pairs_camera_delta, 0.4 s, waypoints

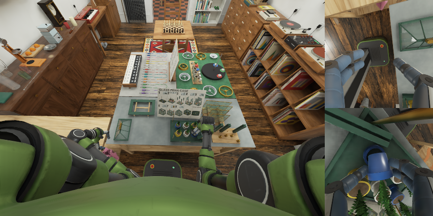R 283 204 936, -31 62 72, -67 39 -63, 37, tips 0 -27 145, 12 25 146, -12 31 146. L -398 239 754, 5 62 78, 31 -75 58, 55, tips 0 37 145, 12 -36 146, -12 -35 146. Base. Camera 986, 0 -51 -86

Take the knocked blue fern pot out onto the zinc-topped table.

R: position x=-37 y=-51 z=-131 rotation rx=+6.1 ry=-0.3 rz=+4.1 grip=-15 thumb thumb_x=+0 thumb_y=+9 thumb_z=-2 index index_x=+0 index_y=-6 index_z=-1 middle middle_x=+0 middle_y=-9 middle_z=-2 | L: position x=+0 y=+0 z=+0 grip=+1 thumb thumb_x=+0 thumb_y=+0 thumb_z=+0 index index_x=+0 index_y=+0 index_z=+0 middle middle_x=+0 middle_y=+0 middle_z=+0 | base forward=+0 left=+0 turn_left=+0.0
